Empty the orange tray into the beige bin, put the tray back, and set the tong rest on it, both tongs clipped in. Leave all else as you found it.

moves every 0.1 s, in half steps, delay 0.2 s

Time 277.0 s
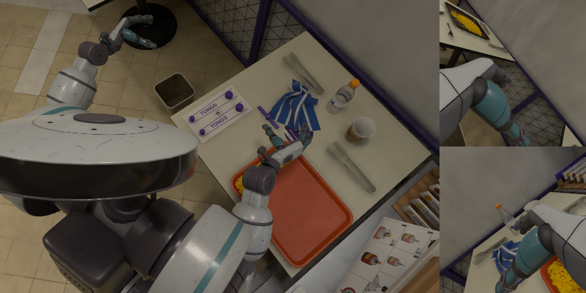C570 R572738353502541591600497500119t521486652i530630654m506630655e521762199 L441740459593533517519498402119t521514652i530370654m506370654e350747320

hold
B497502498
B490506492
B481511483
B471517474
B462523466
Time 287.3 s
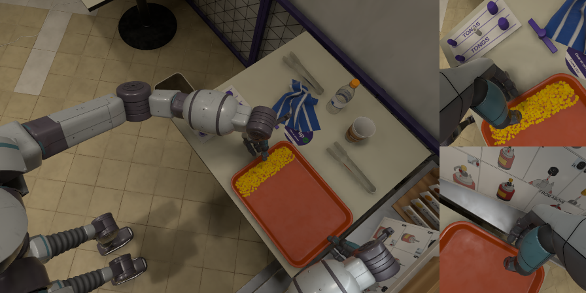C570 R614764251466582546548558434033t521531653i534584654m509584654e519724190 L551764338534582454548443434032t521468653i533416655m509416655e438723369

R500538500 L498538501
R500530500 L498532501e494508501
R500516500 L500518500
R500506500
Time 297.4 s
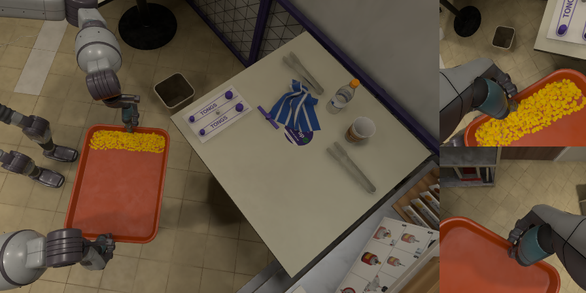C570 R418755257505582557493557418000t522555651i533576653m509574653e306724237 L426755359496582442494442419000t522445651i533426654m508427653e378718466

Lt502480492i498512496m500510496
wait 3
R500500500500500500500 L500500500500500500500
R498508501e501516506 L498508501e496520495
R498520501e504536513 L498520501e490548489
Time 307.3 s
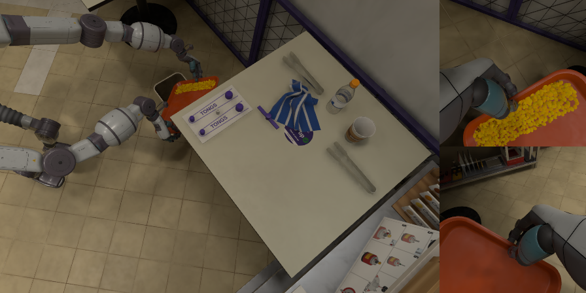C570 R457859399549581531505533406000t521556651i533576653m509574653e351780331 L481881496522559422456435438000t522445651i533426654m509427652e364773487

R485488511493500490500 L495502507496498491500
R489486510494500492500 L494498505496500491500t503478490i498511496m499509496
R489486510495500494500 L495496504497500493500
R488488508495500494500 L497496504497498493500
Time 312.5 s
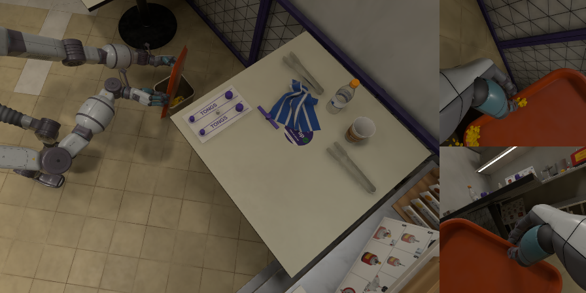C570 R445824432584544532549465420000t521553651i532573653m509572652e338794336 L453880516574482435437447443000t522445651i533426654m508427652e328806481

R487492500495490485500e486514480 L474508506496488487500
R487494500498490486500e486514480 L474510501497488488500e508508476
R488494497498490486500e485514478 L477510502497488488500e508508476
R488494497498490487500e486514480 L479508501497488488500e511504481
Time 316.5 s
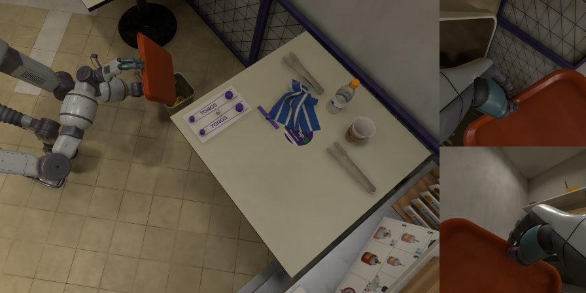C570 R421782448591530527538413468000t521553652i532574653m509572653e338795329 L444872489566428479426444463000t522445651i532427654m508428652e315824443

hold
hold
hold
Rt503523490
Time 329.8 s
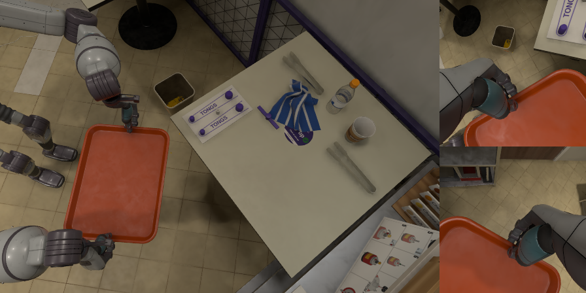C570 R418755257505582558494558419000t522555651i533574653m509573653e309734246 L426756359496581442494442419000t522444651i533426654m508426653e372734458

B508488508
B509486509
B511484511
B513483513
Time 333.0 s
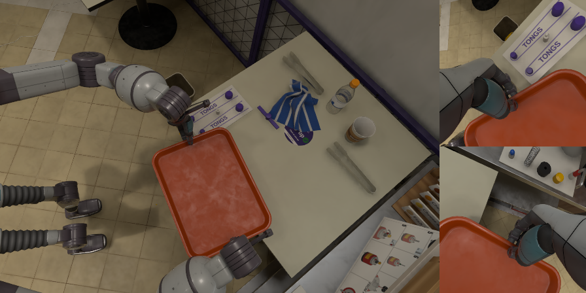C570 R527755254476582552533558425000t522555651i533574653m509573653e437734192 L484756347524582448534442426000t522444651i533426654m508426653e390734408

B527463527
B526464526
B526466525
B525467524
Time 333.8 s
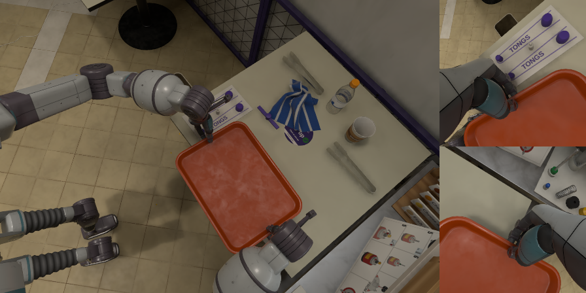C570 R558755264469582548544557431000t522555651i533574653m509573653e478734189 L502756350532582452545442432000t522444651i533426654m508426653e399734395

B519474518
B518476517
B516478516
B514480514
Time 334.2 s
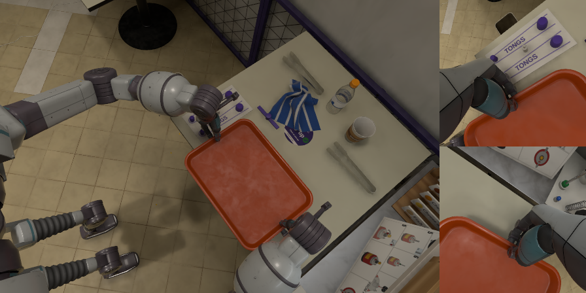C570 R570755268466582546548558434000t522555651i533574653m509573653e494734189 L509756351534582454549442434000t522444651i533426654m508426653e404734391

B513482513
B512484511
B510486510
B508488508
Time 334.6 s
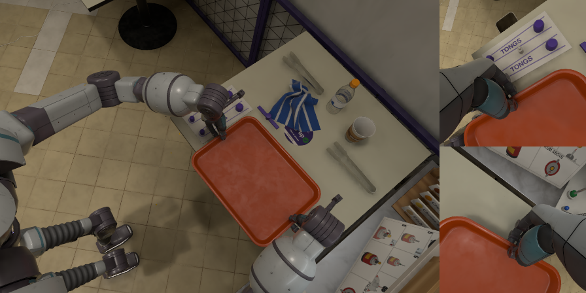C570 R578755273464582545551558436000t522555651i533574653m509573653e506734190 L514756353536582455551442437000t522444651i533426654m508426653e407734388

B507491507
B505493505
B503495503
B502497502
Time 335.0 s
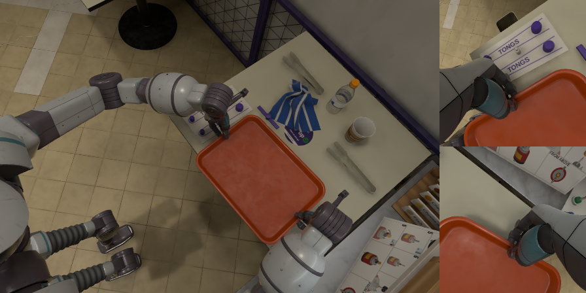C570 R583755275463582544552558437000t522555651i533574653m509573653e513734191 L517756354537582456553442438000t522444651i533426654m508426653e409734386

hold
hold
hold
R518502482500502500500e509478478 L525502488500502500500e520476506
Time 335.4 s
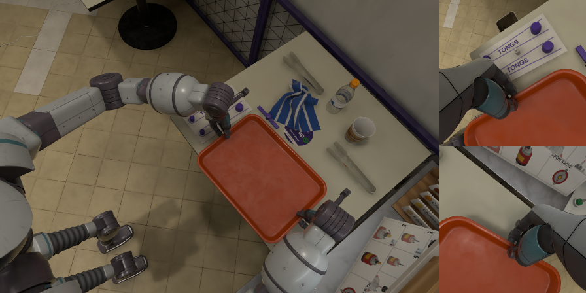C570 R584755276463582544553558438000t522555651i533574653m509573653e515734191 L518756354538582456554442438000t522444651i533426654m508426653e410734385

R541508465500504500500e521456457 L554508474500504500500e542452509
R559512447500506500500e527436445 L577510461500506500500e563432507
R567518441500508500500e522442454 L587514459502508499500e574440491
R569514440499510498500e515460471 L593512458502508499500e580462468
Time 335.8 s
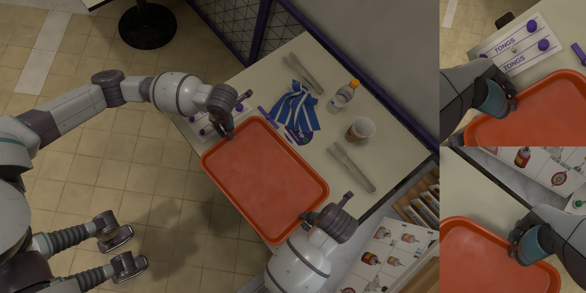C570 R588756273463582544552557437000t522555651i533574653m509573653e517730187 L523757352537581456553442438000t522444651i533426654m508426653e414729386

R567516441499508498500e509478487 L588516458500506500500e579484451
R564522447499506498500e505486497 L580522459499504498500e569494449
R556528455499504498500 L569528463501504497500
R544532468 L551532471
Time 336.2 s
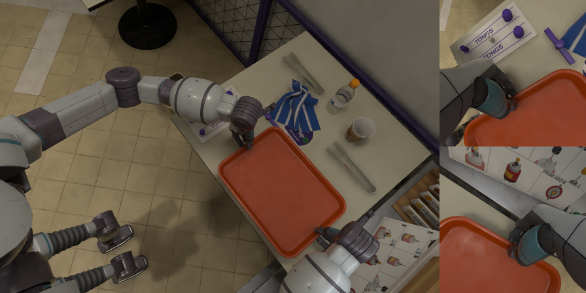C570 R602759261465582546548558434000t522555651i533574653m509573653e521721181 L541760343534582454550442435000t522444651i533426654m508426653e430721381

R532528478 L534528479
R517518490 L516518488
Rt503517493i499489496
hold
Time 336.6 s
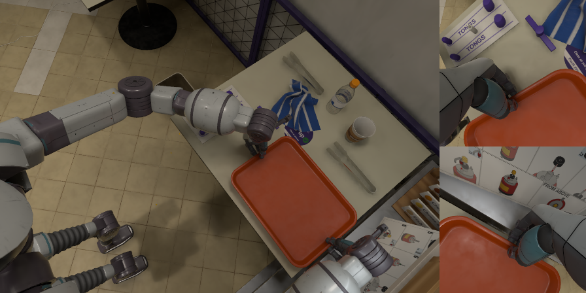C570 R612766253466582547547558433000t522555651i533574653m509573653e522719183 L553766337534582453548442434000t522444651i533425654m508426653e439721372

hold
R496520502 L496520502
R495540504 L495540503
R495546504 L495546503
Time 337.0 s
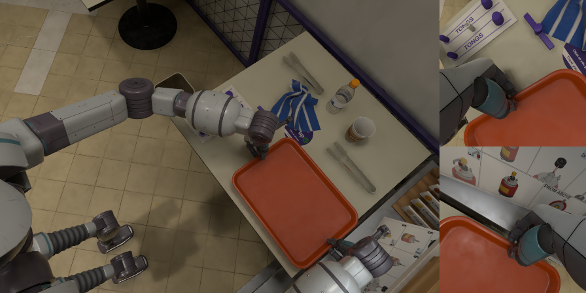C570 R613766253466582546548557433000t522555651i534574653m509573653e522719183 L553767337534581453548442434000t522444651i533425654m508426653e440721372

R499534503 L499534503
R498526501 L498526501
R497522499 L499522498e499502498
R498512501 L499512498
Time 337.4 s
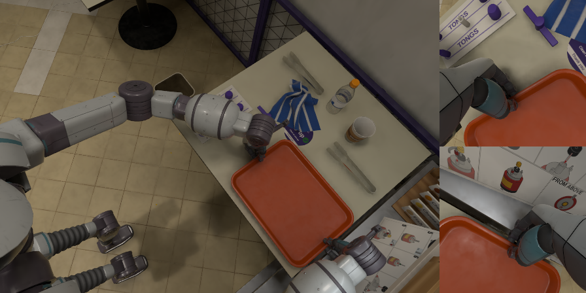C570 R613775253466582546548557433000t522555651i534574653m509573653e520722184 L553775337534581453548442434000t522444651i533425654m508426653e438725371

R500508500
hold
hold
R501504502500500500500t502514495i499493497m499492496 L502506499498500501500t502483493i499509497m500507497
R500502500t501505498i500498499m500497499 L502502499t501494498i500503499m500502499
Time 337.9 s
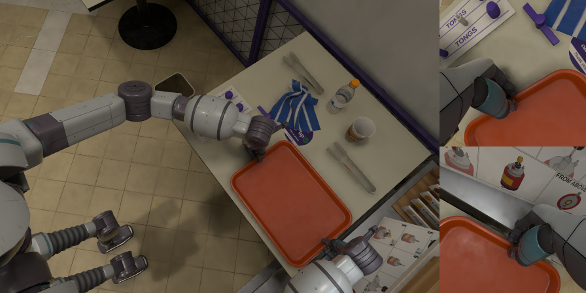C570 R612777253467582547548557433000t522554651i534573653m509573652e520723184 L552777337534582454548442433000t522444651i533426654m508427652e438725371

R502502499t500499500i500501500m500501500 L498500501t500501500i500499500m500499500
R503500496 L497500504
R505500496i500501500 L496500506t500501500i500499500m500499500
R505498493t500500499i500501500m500502500 L495500509
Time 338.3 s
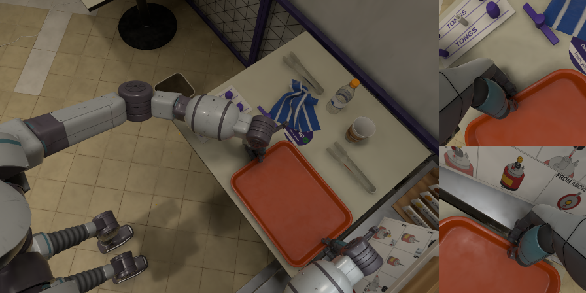C570 R612777253467582547548557433000t522553652i534574653m509573652e520723184 L552777337534582453548442434000t522445651i533425654m508426653e438725371

R506496490t500498499i500504500m500504500 L495498509t500502499i500497500m500496500
R506494490t500491500i500509501m500510501 L495496509t500509499i500493500m500490500
R506492490t500482501i500513502m500517502 L495490507t500519500i500489501m500484501
R505488491t500478501i500514502m501523502 L496486506t500524501i501487501m501479501
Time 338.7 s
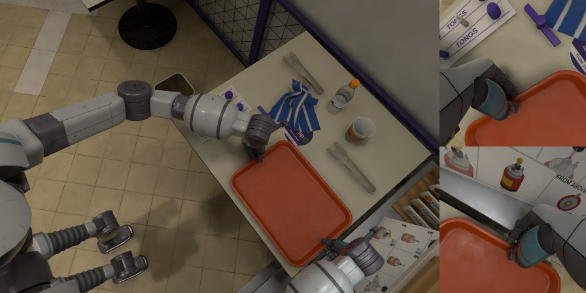C570 R613777253467582547548557433005t521549652i534576653m509573652e520723184 L552777338534582453548442434005t521449652i533423654m508425653e437725371

R502482495t500482501i500514501m501525501 L499480503i501487501m501478501
R503472496i500508500m501521500 L498472501t500510501m501482500
R502454499m500513500 L498462501i500497500m500496501
R501438502t500499500i500499500m500495501e513472494 L500454500m500506501
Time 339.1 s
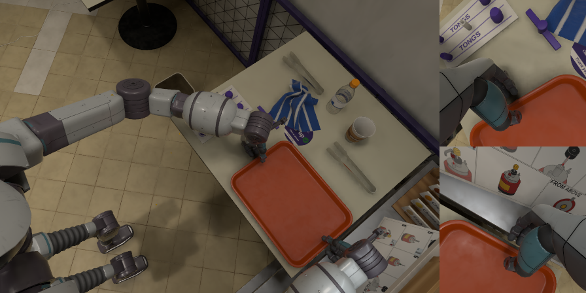C570 R614774251467582546548557433045t521528653i534592655m509595654e520722183 L551774339534582453548442434045t521471652i533409655m509403654e436724373

R498426514500496500500i500498500m500488501 L500444500i500502499m500510500
R494428529500492500500i500497500m500487500 L498440501i500503500m500508500e509472509
R490446562501484502500i500497500m500492500 L501446502m500505500e509472509
R484470587501476502500 L501462502m500504500
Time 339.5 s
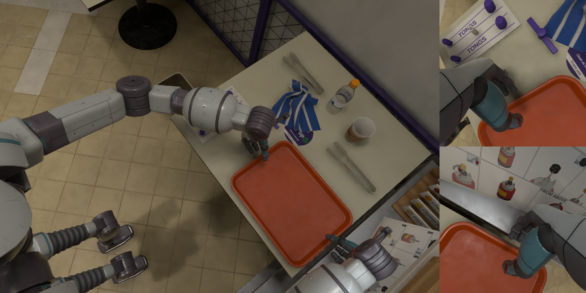C570 R614762252467582546548557434052t521525653i534594655m509599655e523717182 L551764339534582453548442434051t521475653i534406655m509402655e437721374

R483484603498472501500 L501482502i500501500
R483488603500472500500
R480488603500474500500
R481488600500474500500
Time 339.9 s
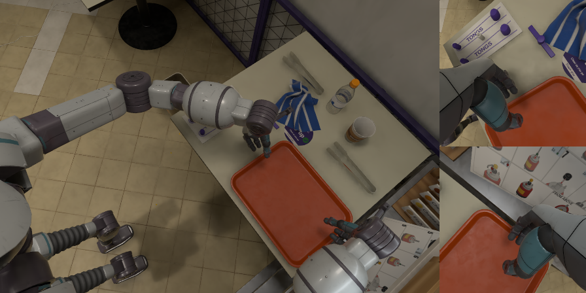C570 R611754268460582541558557442047t521525653i534591655m509592654e526713193 L551756339534582453548442434047t521475653i534409655m509408654e439717375

R482488602500474500500
R483488599500474500500e503474576
R484492583502478499500e504476560
R488492559501484497500
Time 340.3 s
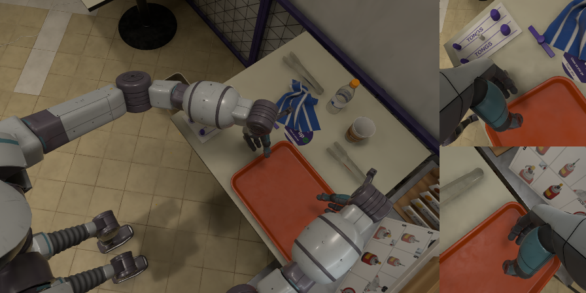C570 R607751289452582532568558454047t521525653i534591655m509592654e527710210 L551756339534582453548442434046t521475653i534409655m509408654e439717375

R494496529
hold
hold
hold
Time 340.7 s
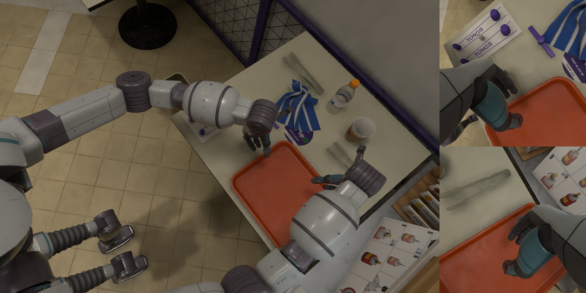C570 R604750302449582526573557463047t521525653i534591655m509592654e528706220 L551756340534582453548442434046t521475653i534409655m509408654e439717375

L500500500 B501499500
B507496501
B518491503
B531484505
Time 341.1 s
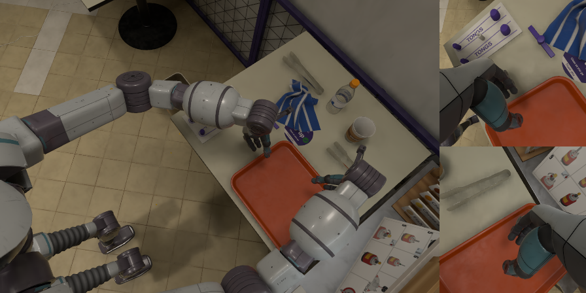C570 R604750302449582526573557462047t521525653i534591655m509592654e528706220 L551756339534582453548442434046t521475653i534409655m509408654e439717375

B542477507
B550473508
B555471509
B555471509
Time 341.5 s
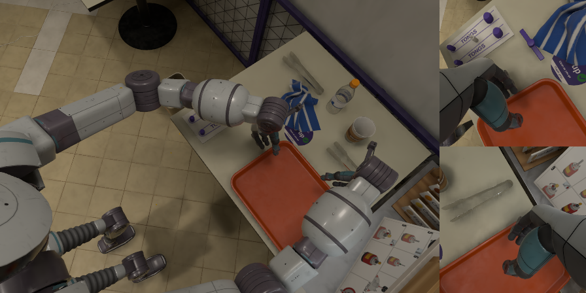C570 R615749305450582526574557463047t521525653i534591655m509592654e541706222 L562755342535581454548442435046t521475653i534409655m509408654e450717377

B552472509
B546475508
B536480506
B524487504
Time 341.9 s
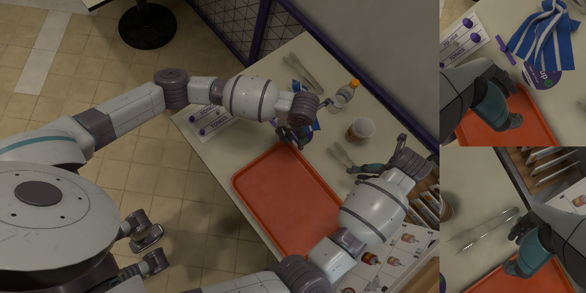C570 R640750312448582524574557465047t521525653i534591655m509592654e567706227 L586756348536582455550442436046t521475653i534409655m509408654e472717379

R494494501500500500500 B511494501
hold
hold
hold
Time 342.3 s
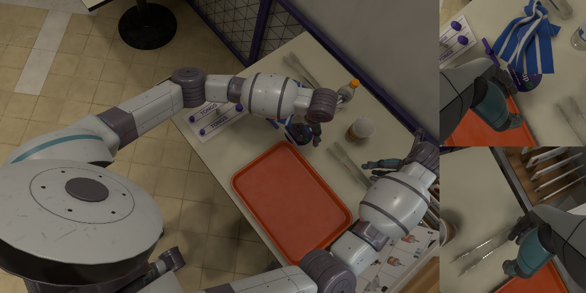C570 R653751316447582524574558466047t521525653i534591655m509592654e580706231 L598756351536582455551442436046t521475653i534409655m509408654e484717381

hold
hold
hold
hold
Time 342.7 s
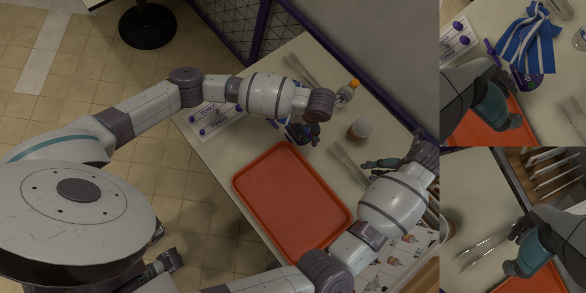C570 R651750316448582524575557466047t521525653i534591655m509592654e579706231 L596756350537582455551442436046t521475653i534409655m509408654e483717381

R497496499
hold
hold
L505502520504510503500t500503500i500497500m500497500
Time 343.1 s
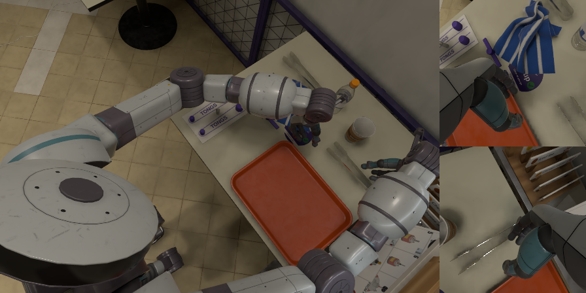C570 R652750316448582524575557466047t521525653i534591655m509592654e580706230 L597756351536582455551442436046t521475653i534409655m509408654e483717381

L510500540508520503500t500506500i500494500m500494500
L514500557511528504500m500495500
L515502564513534505500
L516500566513534505500
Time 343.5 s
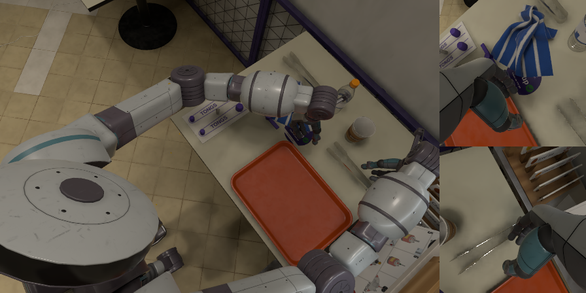C570 R652750316448582524575557466047t521525653i534591655m509592654e580706230 L598756354532583455547444432051t521477653i534406655m509406654e484715381

L518500565514534502500
L518502565515534499500
L516502566515534499500
L515502564515534499500e501470511
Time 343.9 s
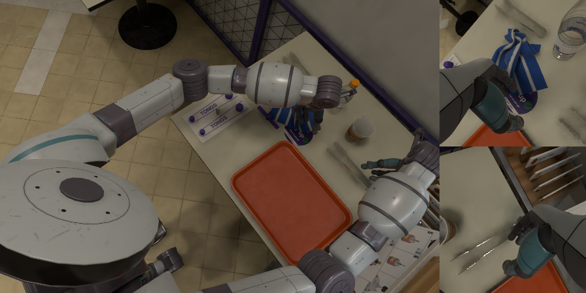C570 R652750316448582524575557466047t521525653i534591655m509592654e580706230 L600756368518588456530452417057t521481653i534403655m509403654e486708383

L515500564515534499500e499470512
L515500564514534498500e495476513
L515502564515534495500
L515502564515534495500
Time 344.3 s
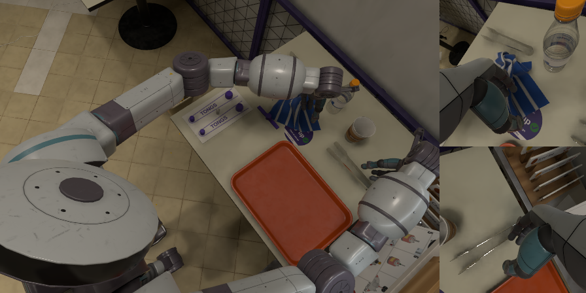C570 R652750316448582524575557466047t521525653i534591655m509592654e580706230 L603757382507592462508462408057t521481653i534403655m509403654e487702384

L514500562514534493500
L514500562514534493500
L513502565514534491500
L515502564514536491500
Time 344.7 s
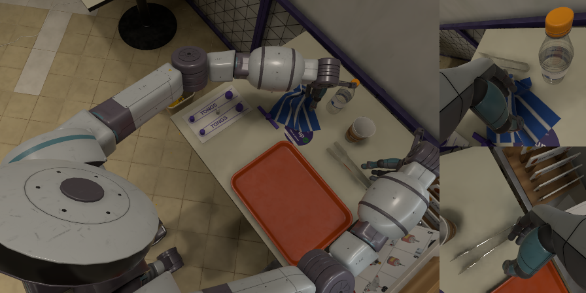C570 R652750316448582524575557466047t521525653i534591655m509592654e580706230 L606757396500596471484471406057t521481653i534403655m509403654e486699387

L512504563511534490500
L513502560511534490500
L512504563510534489500e481496516
L514502562510534489500
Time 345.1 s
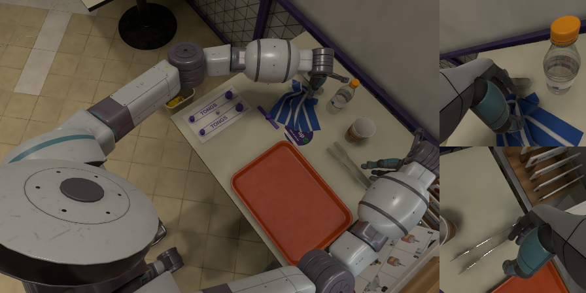C570 R652750316448582524575557466047t521525653i534591655m509592654e580706230 L608757410498598480459481411057t521481653i534403655m509403654e483698389

L511504564509534487500
L511504561509534487500
L510504562509534487500
L512502552507530488500
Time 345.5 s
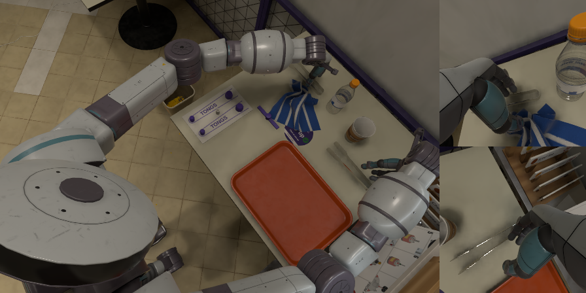C570 R652750316448582524575557466047t521525653i534591655m509592654e580706230 L611758423500599487437490423058t521481653i534403655m509403654e480697391

L508502540504522489500
L505502520
L502500508501504497500
hold
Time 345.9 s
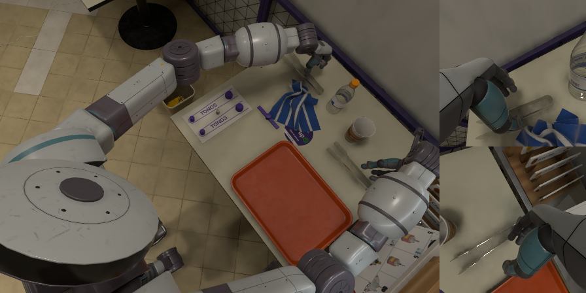C570 R652750316448582524575557466047t521525653i534591655m509592654e580706230 L613758435505599491422499438058t521481653i534403655m509403654e479698392

hold
L503526492t500497500i500502500m500502500
L505550487t500495500i500505500m500505500
L506564484t501488499i500505499m500505499e505522487
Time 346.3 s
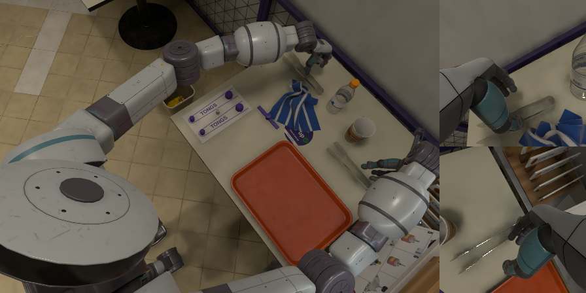C570 R652750316448582524575557466047t521525653i534591655m509592654e580706230 L613758436506599492420500440058t521481653i534403655m509403654e479698392

L505558491501500497500t500499500i500501500m500501500
L504546494t500499500i500502500m500501500
L500540496t499503500i500500501
L501532497i500501500
